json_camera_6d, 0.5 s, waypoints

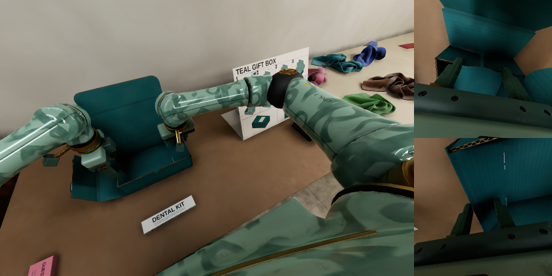R -111 8 567, -11 42 90, -89 36 -27, 40. L -314 91 487, 2 61 79, -45 -70 55, 74. Base. Head -25 52. Camera 526, 0 -62 -79
{"right": {"position": [-0.111, 0.008, 0.567], "rotation": [0.436, 0.836, -0.334, -0.894, 0.357, -0.271], "gripper": 0.040}, "left": {"position": [-0.314, 0.091, 0.487], "rotation": [-0.891, 0.369, -0.265, -0.454, -0.703, 0.548], "gripper": 0.074}, "base": [0.000, 0.000, 0.000], "head": [-0.436, 0.908]}

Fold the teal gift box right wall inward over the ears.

{"right": {"position": [-0.098, 0.033, 0.604], "rotation": [0.404, 0.903, -0.143, -0.895, 0.358, -0.267], "gripper": 0.030}, "left": {"position": [-0.315, 0.091, 0.487], "rotation": [-0.891, 0.367, -0.269, -0.455, -0.696, 0.556], "gripper": 0.075}, "base": [0.000, 0.000, 0.000], "head": [-0.433, 0.908]}
